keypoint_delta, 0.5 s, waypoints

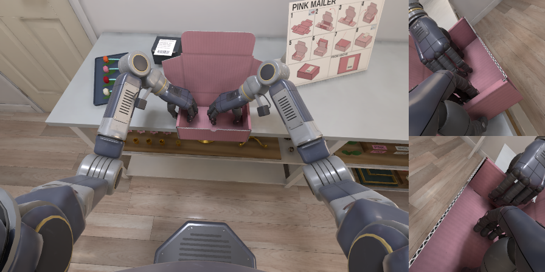R 73 547 407, 0 100 1, -100 0 5, 60, tips 14 10 125, 21 84 125, 4 84 125, -13 86 122, -28 88 109. L -77 534 413, 0 100 1, -100 0 5, 20, tips 15 -32 123, 21 -67 125, 4 -67 125, -13 -66 121, -28 -62 110. Base. Camera 564, 0 85 53, 100 0 0

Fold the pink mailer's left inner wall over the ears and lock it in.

R500503503503500496494499496t501499500i500500500m500500500r500500500l500498500 L462507503580498492539488495t503474490i500520493m500509497r500503499l501502500 B500500500
